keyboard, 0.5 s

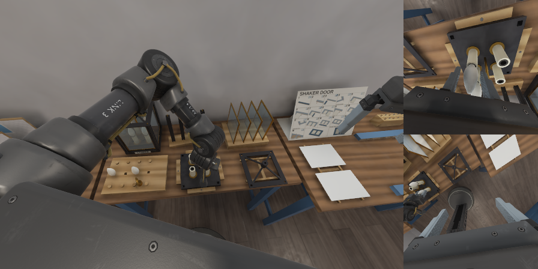R 392 266 215, 0 100 0, 97 0 -25, 110. L 27 644 322, 10 94 32, -95 -1 32, 45. Base. Head 14 52. Camera 773, 0 79 62, 100 0 0

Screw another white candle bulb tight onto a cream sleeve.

L> a1 r45
